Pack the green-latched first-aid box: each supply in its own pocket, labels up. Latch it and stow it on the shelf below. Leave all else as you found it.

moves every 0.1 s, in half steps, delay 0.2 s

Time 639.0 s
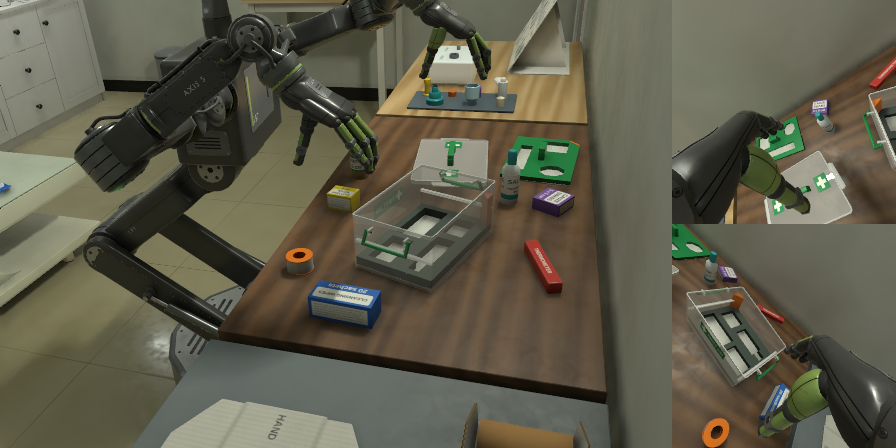C530 R493602481500600501597500477096t515488623i521606624m504606625r487607622l472604602e406594481 L553595564499600500402499522096t515512623i521394624m504394625r487393622l472396602e516575640

R499496503 L499498503
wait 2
R498498501
hold
R498498501e496506500
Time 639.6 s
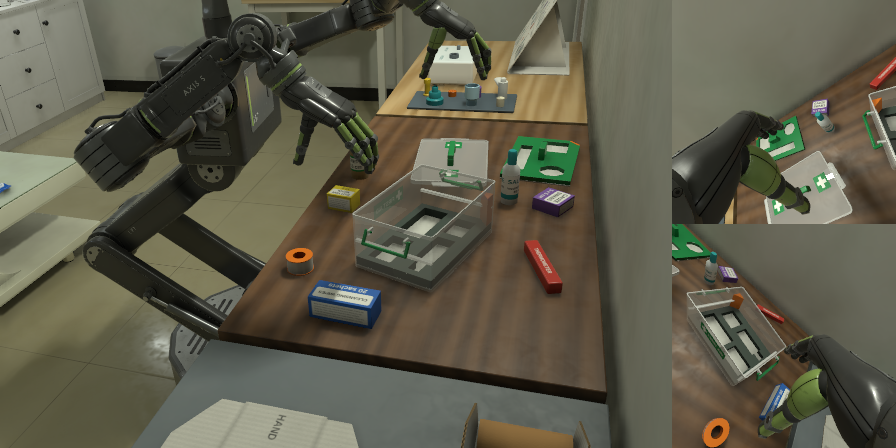C530 R493602481500600501597500478096t515488623i521606624m504606625r487607622l472604602e406594481 L553595564499600500402499522096t515512623i521394624m504394625r487393622l472396602e516575639

R496498500500502500500e496506500
R496498500502502499500e502506499
R496498500e499510498
R496500500e499510498
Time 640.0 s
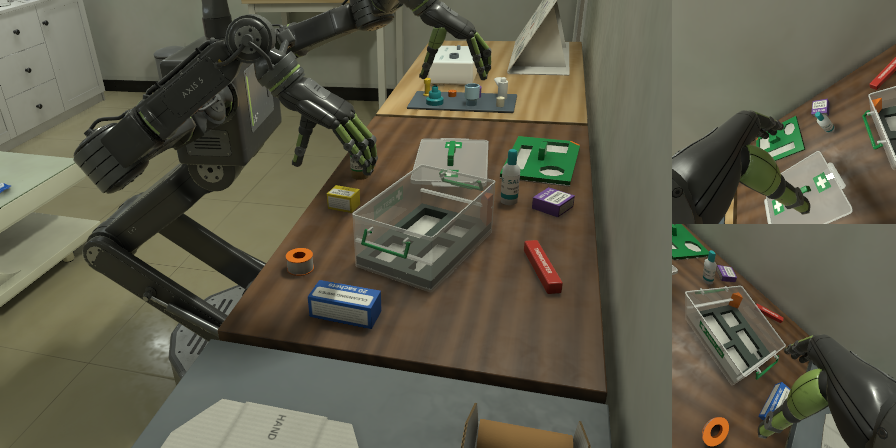C530 R492603480500600501597500477096t515488623i521606624m504606625r487607622l472604602e406595481 L553595564499600500402499522096t515512623i521394624m504394625r487393622l472396602e516575639

R497498499500502500500e502508499
R497500499502502499500e499506498
R496500500e497506499
R496498501502500499500e499506498
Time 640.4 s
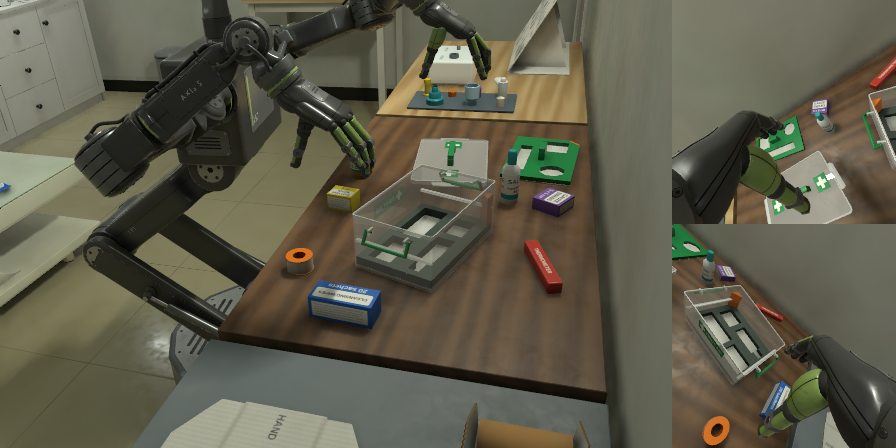C530 R492603479500600502597500476096t515488623i521606624m504606625r487607622l472604602e406596481 L553595564499600500402499522096t515512623i521394624m504394625r487393622l472396602e516575639

R498498501e501506497
R500498500e501506497
R501498502502500499500e501506497
Re501504497
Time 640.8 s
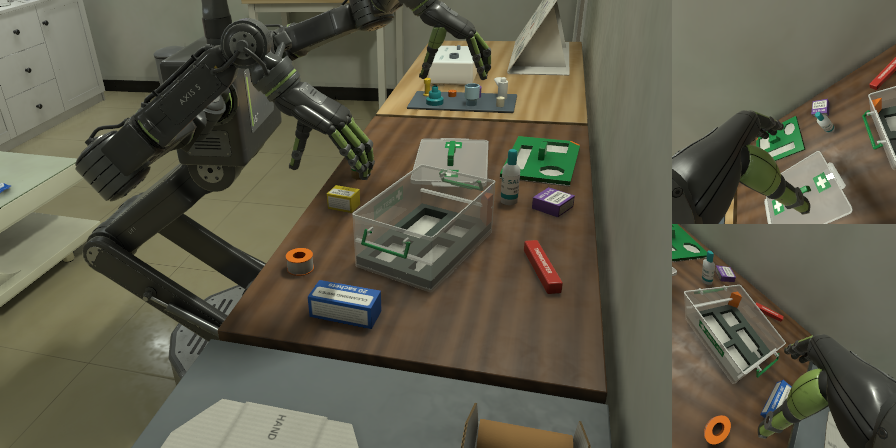C530 R491603479501600503597500476096t515488623i521606624m504606625r487607622l472604602e406598480 L553595564499600500402499522096t515512623i521394624m504394625r487393622l472396602e516575639

R500498504
R501498504
R501496504
R502494506
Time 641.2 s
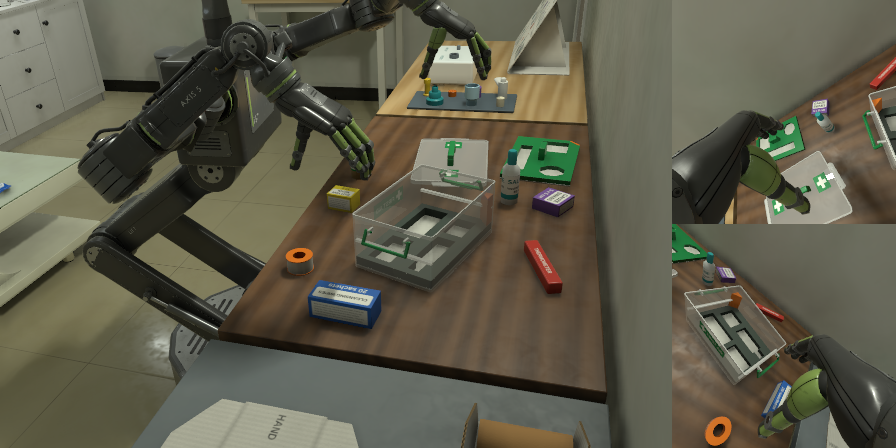C530 R492604479501600504597500476096t515488623i521606624m504606625r487607622l472604602e406599480 L553595564499600500402499522096t515512623i521394624m504394625r487393622l472396602e516575639

R502494506500498500500
R502494506e504500499
R502494506e502498499
R502492506498500501500e502496499
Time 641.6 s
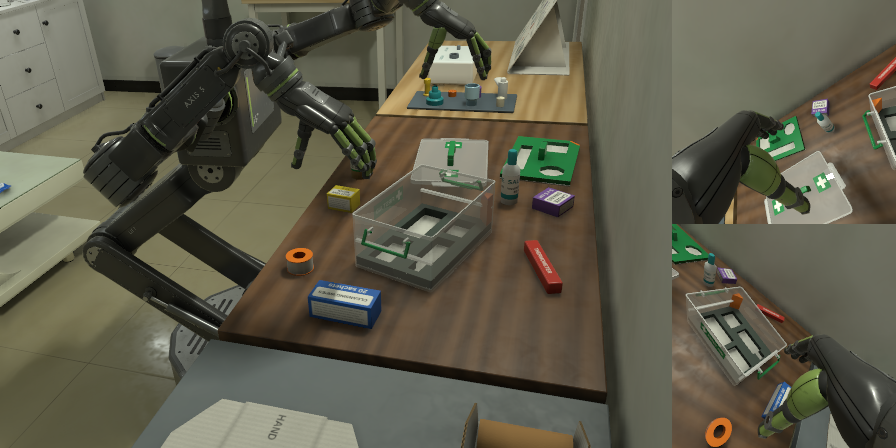C530 R492603480501600505597500477096t515488623i521606624m504606625r487607622l472604602e408600480 L553595564499600500402499522096t515512623i521394624m504394625r487393622l472396602e516575639

R501492504e510504498
R501492504497498499500e511506500
R501492504e508504499
R500492504498500501500e493484503 Le498498494
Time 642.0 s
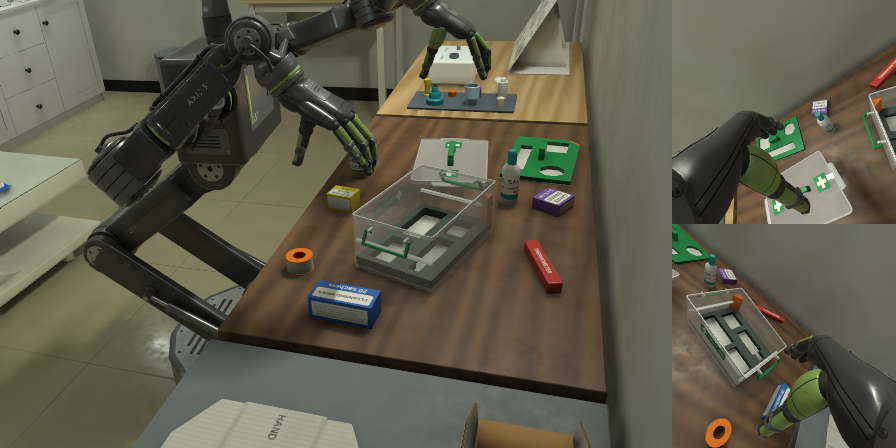C530 R493602480500600504597500477096t515488623i521606624m504606625r487607622l472604602e410601479 L553596564499600500402499522096t515512623i521394624m504394625r487393622l472396602e516575640

R499492503498500501500e492482501
R499492503498500501500e494490502
R498492501498500501500e498494501
Re501498502
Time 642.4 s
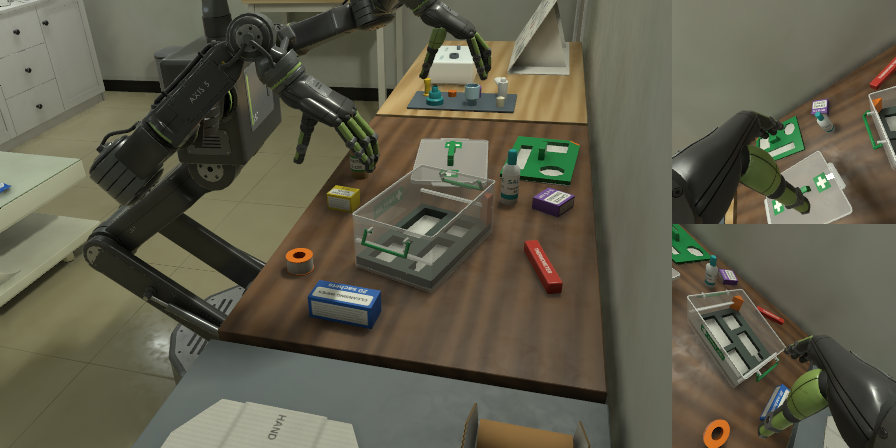C530 R493601480500600502598500478096t515488623i521606624m504606625r487607622l472604602e411600479 L553596564499600500402499522096t515512623i521394624m504394625r487393622l472396602e516575640

R499496503498500501500e501500502
Re500500500
R497494503e498498501
Re498500501
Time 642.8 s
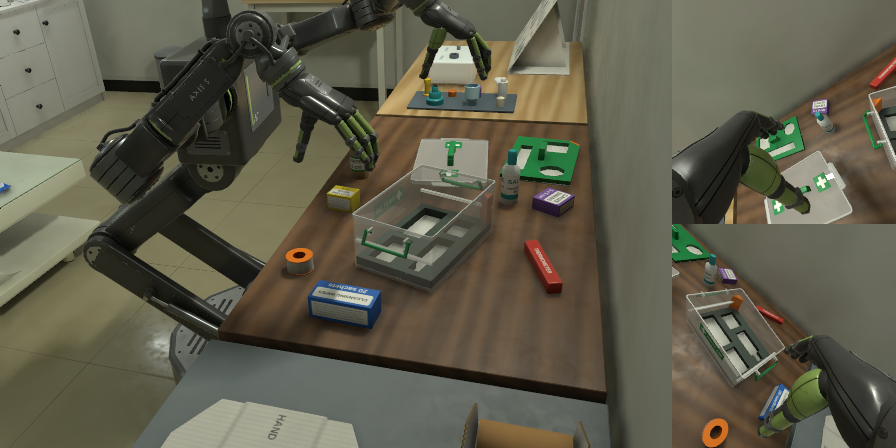C530 R493601480500600501598500478096t515488623i521606624m504606625r487607622l472604602e411599479 L553596564499600500402499522096t515512623i521394624m504394625r487393622l472396602e516575640

R499496503e498500501
Re498500501
Re498500501
Re498500501
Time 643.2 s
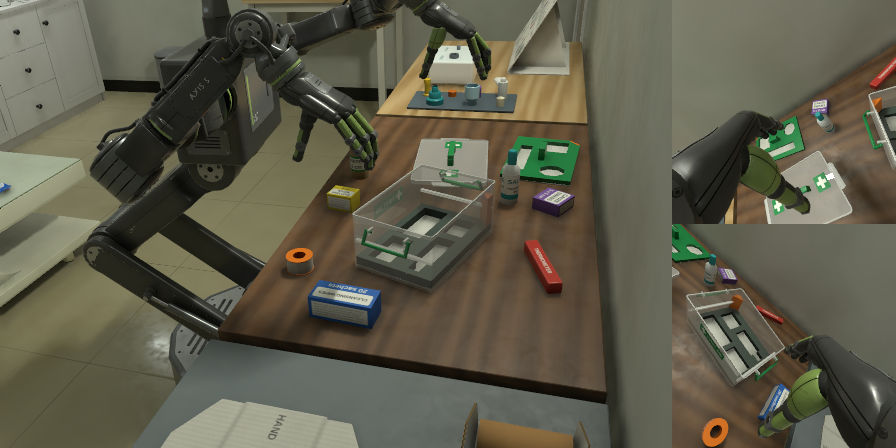C530 R493600480500600501598500478096t515488623i521606624m504606625r487607622l472604602e411599479 L553595564499600500402499522096t515512623i521394624m504394625r487393622l472396602e516575640

hold
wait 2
Li498500500m500512501r500507501l500501501
Li496500500m500543488r500533498l502518507
Li495500500m501558464r502561474l505549500
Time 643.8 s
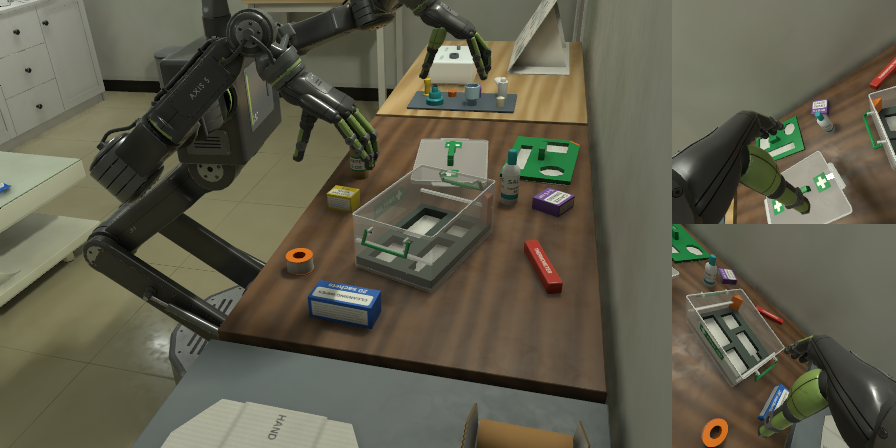C530 R493600480500600501598500478096t515488623i521606624m504606625r487607622l472604602e411599479 L553595564499600500402499522096t515512623i521394624m504394625r487393622l472396602e516575640

Lm502544455r502555453l507563474
Li498500500m502520465r504531452l505544454
Lm501505485r502506472l503515461
Lm500502493r500501491l501500482
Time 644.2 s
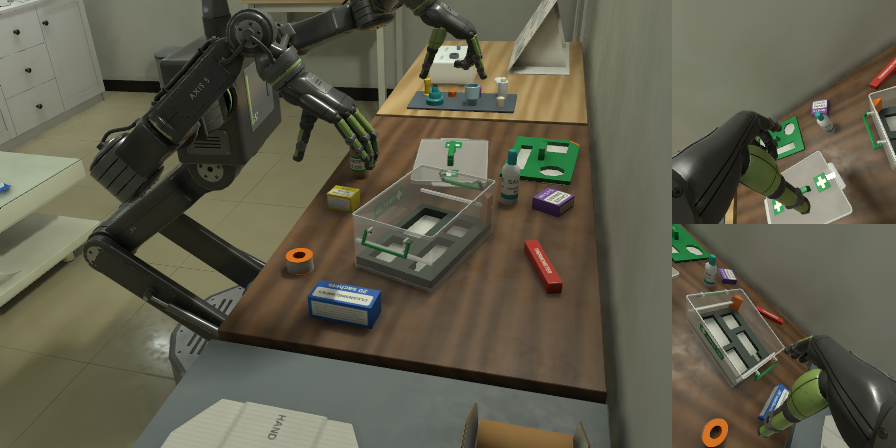C530 R493600480500600501598500478096t515488623i521606624m504606625r487607622l472604602e411599479 L553596564499600500402499522074t515512623i516395624m505451593r489453598l475446602e516575640

Lm500501495r500500494l501499493
Rm500499500
Ri498500500m500488501r500494501l500499500 Lr500500498l500500498
Ri496500500m500457488r500467498l502482507 Lr500500499l500500499
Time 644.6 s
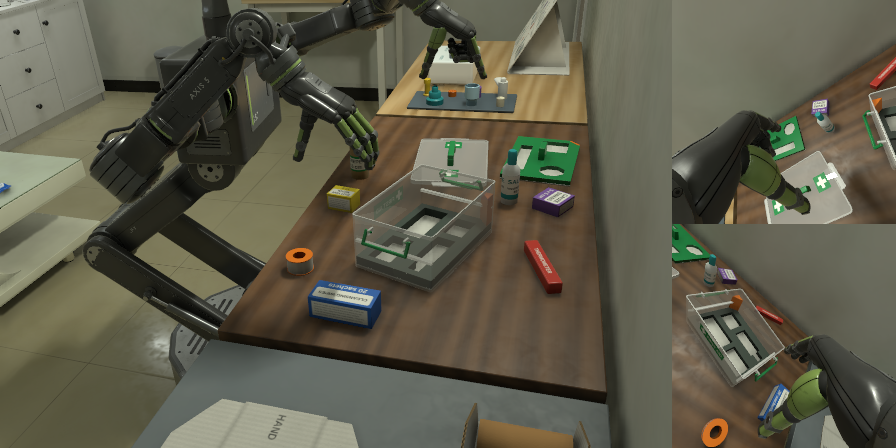C530 R493600480500600501598500478096t515488623i521606624m504606625r487607622l472604602e411599479 L553595564499600500402499522072t515512623i516395624m506457576r490460569l479461563e516575640

Ri495500500m502442464r502438474l505451500
Rm502456455r502445453l507438474
Ri498500500m502480465r503469452l505456455
Rl503484459
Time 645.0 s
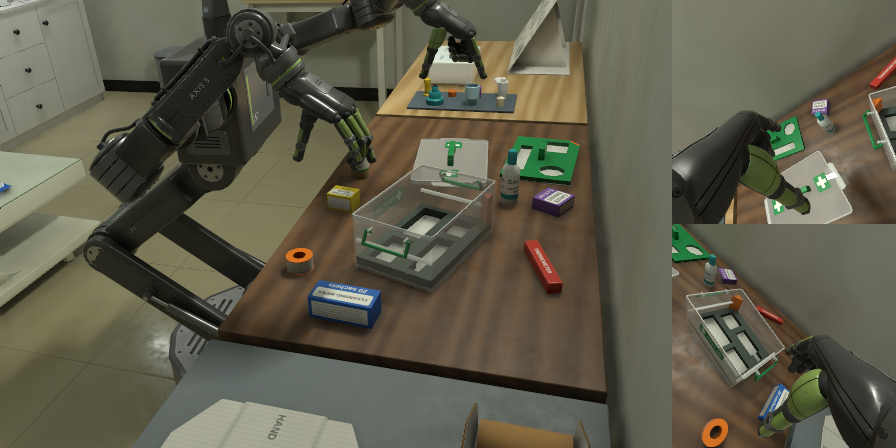C530 R493600480500600501598500478081t515488623i517606624m504563613r487570618l474583609e411599479 L553595564499600500402499522072t515512623i516394624m506457574r490460566l479461560e516575640

Rm500498493r500499491l500499479
Rm500500495r500500498
Rm500500497r501500498l501500498 L500504511498500501500t500490501i500510501
L506518528494500502500t500488501i500511501
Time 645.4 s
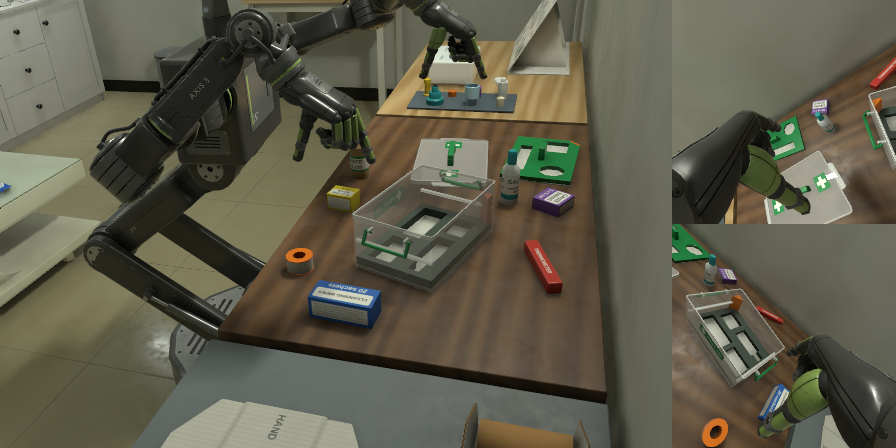C530 R493600480500600501598500478072t515488623i516605624m506543577r490539570l478539561e411599479 L553595564499600500402499522072t515512623i516394624m506457574r490460566l479461560e516575640

Rr500500498 L503534548482502504500t500487501i500514501
Rr500500498 L488550566466504511500t500488500i500513500
L471560577452506516500t500497500i500505500
L456566576444506517500t500485500i500514500m500500498r500499498l500500498
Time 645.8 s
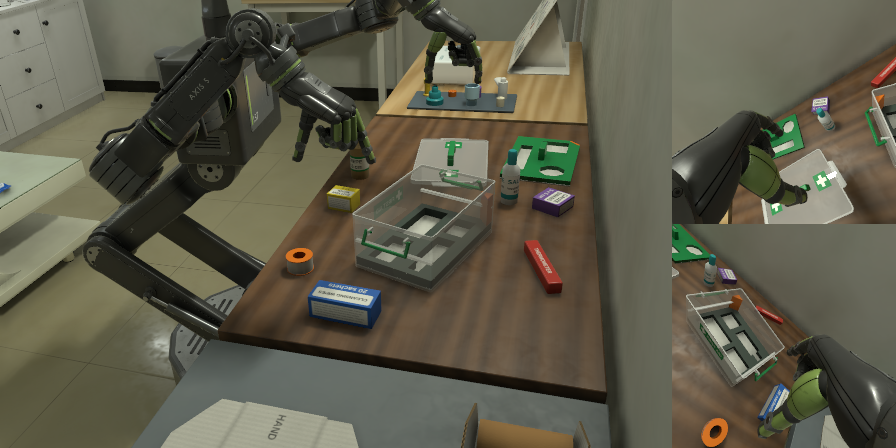C530 R493600480500600501598500478072t515488623i516605624m506544574r490539569l479539560e411599479 L554600568498600494403499522054t515501624i516406625m506457574r490460566l479461560e520580648

Rr500501499 L444568572439506519500t500495500i500503500m500499500r500499500l501500500e488622652
L436570569437508521500t500486499i500515499m500500499r500500499l500500499
L429570563436508522500t500502500i500497500m500500501r500500501l500500501
L427572555436508522500m500500501
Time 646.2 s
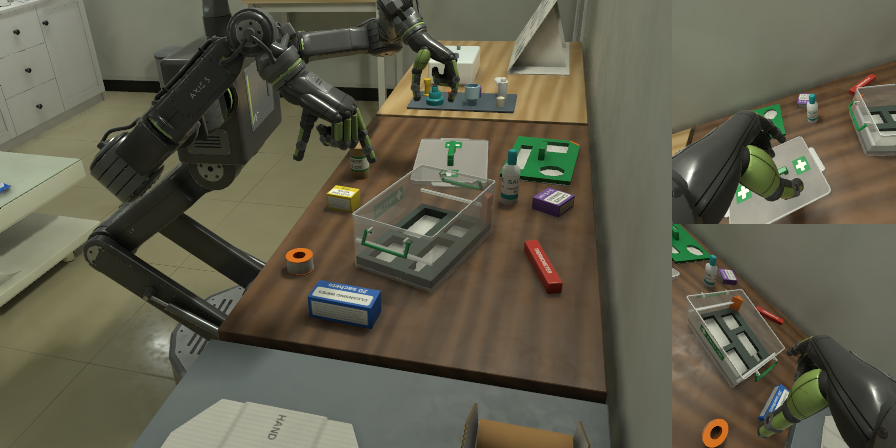C530 R493600480500600501598500478072t515488623i516605624m506544574r490540567l479539560e411599479 L544614583486588456404498527035t515488625i515420625m506457573r490459565l479461559e524604681

R499498503 L424570548437508519500t500505500r500500501
L420568538441506518500
L419564528447506518500e396554577
L427552517462504512500e422536548
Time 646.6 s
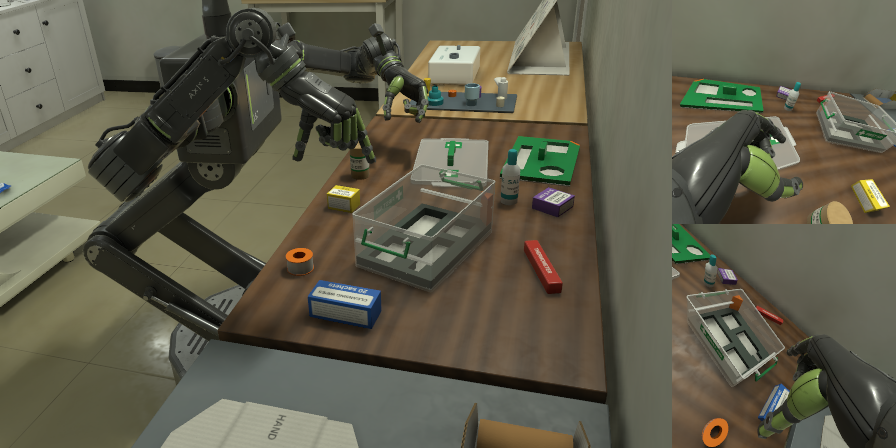C530 R493600480500600501598500478072t515488623i516605624m506544574r490540567l479539560e411599479 L528629594471555421406498533037t515489625i515418625m506457574r490460566l479461560e505630710

L439538503479504506500e447538518
L461526487491502503500e473542491
L481518477
L494508485
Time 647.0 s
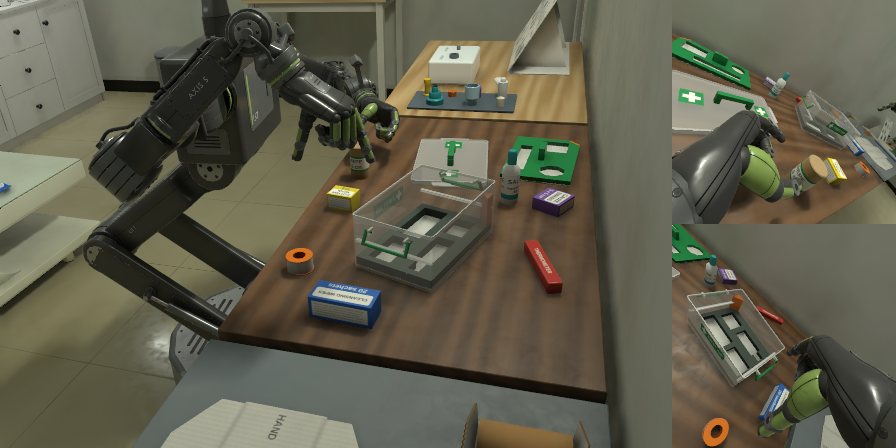C530 R493600481500600501598500478072t515488623i516605624m506544574r490540567l479539560e411599479 L511639597465527410407500537038t515489624i515417625m506456574r490460566l479461560e487641721

L500502496
hold
L501498502
hold
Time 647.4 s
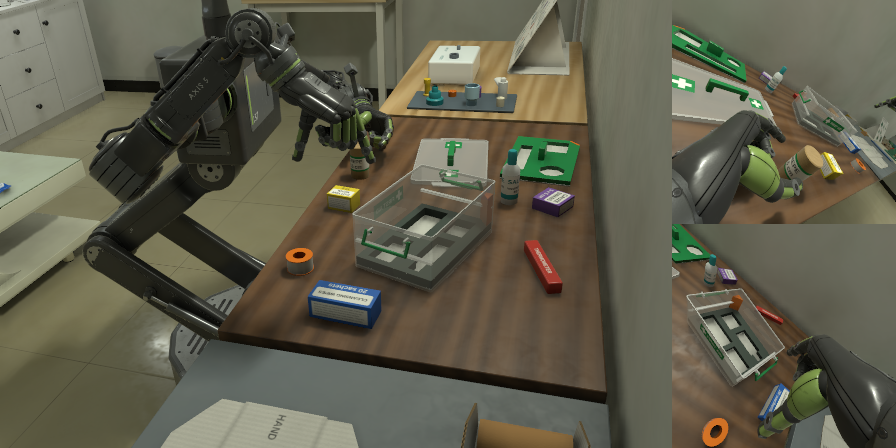C530 R493600480500600501598500478072t515488623i516605624m506544574r490540567l479539560e411599479 L508641594465526410407500537038t515489624i515417625m506456574r490460566l479461560e486646718

hold
hold
L501498504
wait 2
L499502498t500499500i500501500
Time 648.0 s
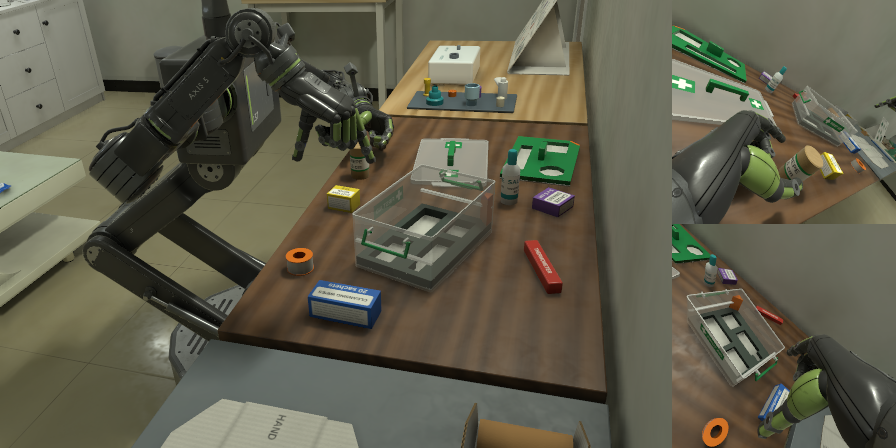C530 R493600480500600501598500478072t515488623i516605624m506544574r490540567l479539560e411599479 L509641594465526410407500537038t515489624i515417625m506456574r490460566l479461560e486646718

L490512480
L482522462
L481522456498500501500
L483518461t500494500i500506500
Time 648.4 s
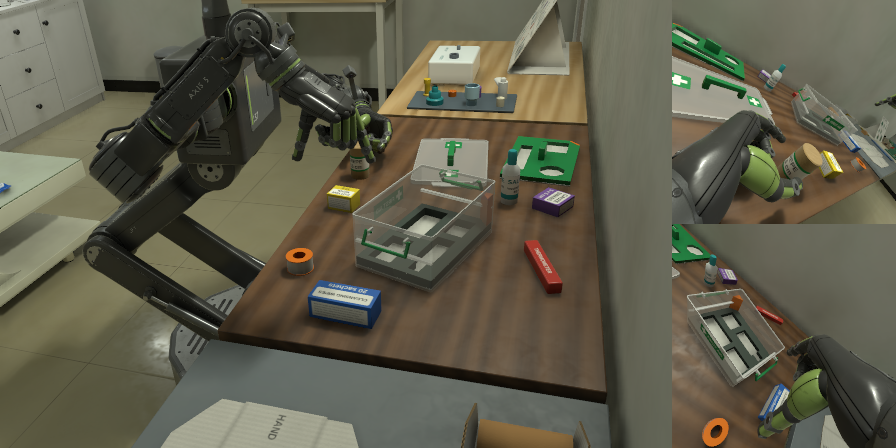C530 R493600480500600501598500478072t515488623i516605624m506544574r490540567l479539560e411599479 L507643591464526410407500537037t515489624i516418625m506456574r490460566l479461560e486649716

L488512474t500488500i500512500
L495506487i500512500
Lt500498500i500503500
Lt500495499i500505499m500500498r500500498l500500498
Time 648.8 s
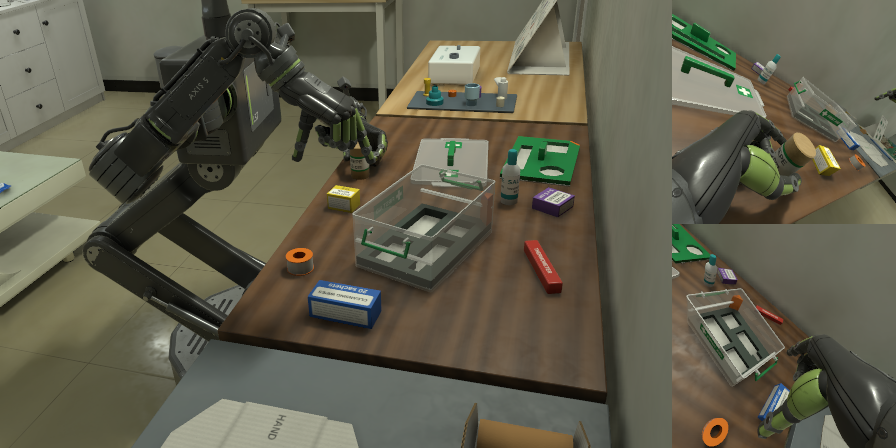C530 R493600480500600501598500478072t515488623i516605624m506544574r490540567l479539560e411599479 L504647583464525410407500537025t515481624i515426626m506456574r490460566l479461560e484658707

Lt500493499i500507499m500500497r500500497l501500497
Lt500491498i501509498m500500497
L501496502t500491499m500500497r500500497l501499497
L503478501m500500497r500500497
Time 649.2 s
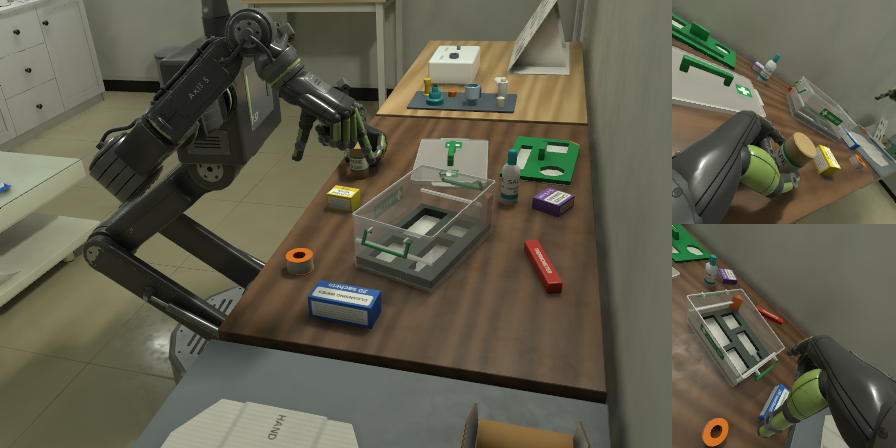C530 R493600480500600501598500478072t515488623i516605624m506544574r490540567l479539560e411599479 L504647583464525410407500537023t516480624i515428625m506456572r490460564l479461557e484659706

L507454502504502500500m500500497l500500498
L519438499522504496500i500508499m500500497r500500497l500500498
L533432496540506494500
L537432495550508492500m500500497r500499497l500499498
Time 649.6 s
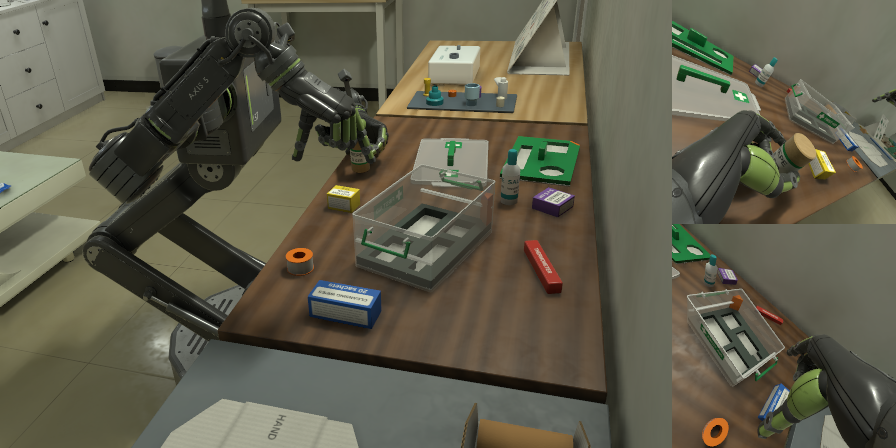C530 R493600480500600501598500478072t515488623i516605624m506544574r490540567l479539560e411599479 L505641583464529411407498538023t515480624i516428625m506456568r490460561l479460555e488657705

L538432494554508490500e608388434
L540430494558510489500i501509498m500500497r500499498l500499498e594376420
L542428493562510490500
L542430493562510490500
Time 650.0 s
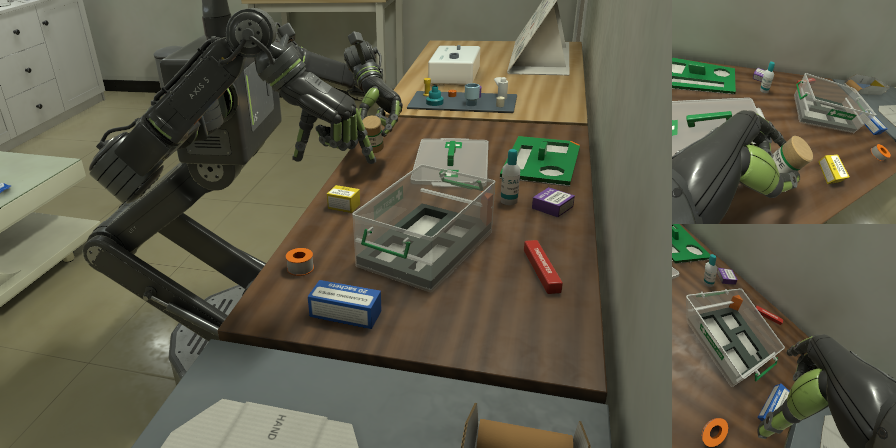C530 R493600480500600501598500478072t515488623i516605624m506544574r490540567l479539560e411599479 L514628582462562431409489541022t515479624i515428625m506456565r490459558l479459553e512637694

L540432494558508489500m500499499r499499499l500499499
L533442496542506493500
L525454499524504495500
L517474500511502496500
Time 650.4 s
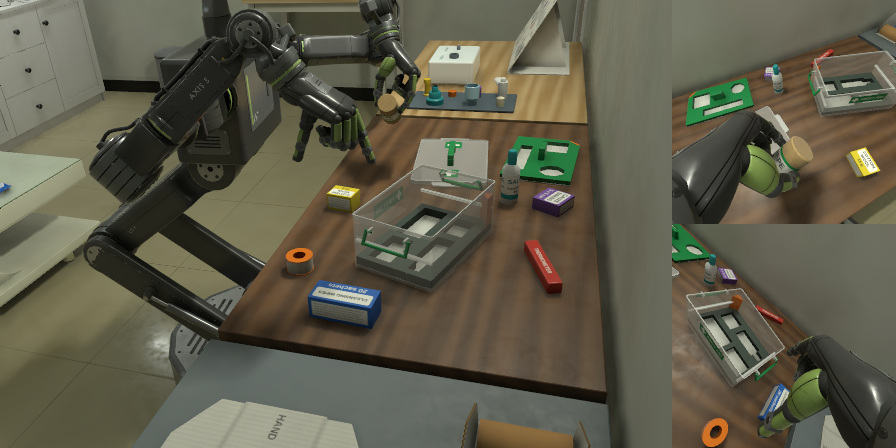C530 R493600480500600501598500478072t515488623i516605624m506544574r490540567l479539560e411599479 L523614581464587468411478540023t515480624i515428625m506456563r490458556l478458551e525608675

L505490502
hold
hold
hold
